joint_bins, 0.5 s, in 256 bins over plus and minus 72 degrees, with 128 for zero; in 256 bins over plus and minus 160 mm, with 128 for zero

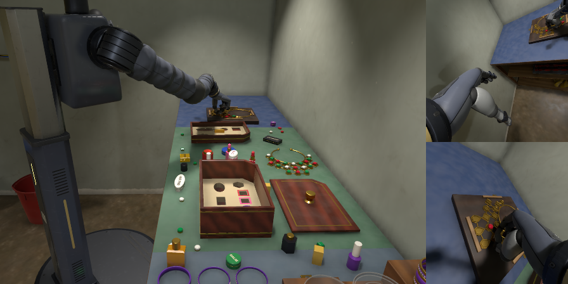R joints 58 -2 -61 47 18 -58 50, 711 16 808, 6 1 -100, 100 1 6, 0, tips 16 41 104, 20 50 106, 6 44 71, -10 40 63, -21 39 57. L joints -5 66 38 129 72 -96 23, 395 414 1063, 0 0 -100, -100 0 0, 96, tips 15 12 123, 21 -106 124, 4 -106 125, -13 -107 122, -28 -104 102. Torso joints 685. Base. Camera -352 -1050 1290, 64 67 -39, 73 -68 2

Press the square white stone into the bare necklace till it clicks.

130 131 127 137 131 121 129 6 127 113 133 125 146 133 128 127 130 128 128 130 128 128 129 127 127 130 129 128 127 127 255 128 128 128 128 128 128 128 128 128 128 128 128 128 128 128 129 128 128 128
